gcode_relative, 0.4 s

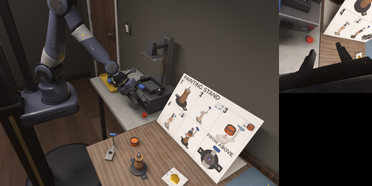R 433 -319 135, 48 -42 -77, 31 -74 60, 58. Base. Camera 41 -1019 699, 41 73 -54, 88 -48 2

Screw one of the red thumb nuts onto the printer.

G91 G1 X8.4 Y4.6 Z-31.3 A15.0 B-15.5 C-7.5 S57.8
